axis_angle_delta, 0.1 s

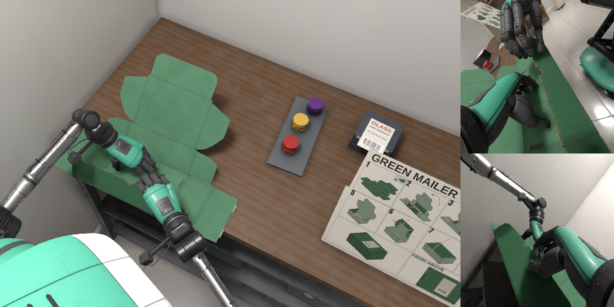R 415 201 78, 34 61 -71, 36 61 70, 28, tips 15 27 124, 21 70 125, 4 70 125, -13 70 122, -28 72 109. L 471 288 17, 2 -1 -100, -10 100 -1, 78, tips 15 0 125, 21 -93 126, 4 -93 125, -13 -94 121, -27 -92 108. Base. Camera 39 -180 1124, 48 19 -85, 45 -89 5

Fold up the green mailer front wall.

right position: 0.9 0.1 -0.4; rotation: -0.43 -0.76 -0.48 0.2; gripper: 2.7; thumb: -0.4 0.1 -0.1; index: 0.0 0.0 0.0; middle: 0.0 0.0 0.0; little: 0.0 0.0 0.0
left position: -0.1 0.1 -1.2; rotation: 0.05 0.95 -0.32 0.6; gripper: 6.3; thumb: 0.0 -0.7 0.0; index: 0.0 0.3 0.0; middle: 0.1 0.2 0.0; ring: 0.0 0.0 0.0; little: -0.1 -0.3 -0.1
base: 0.0 0.0 0.0
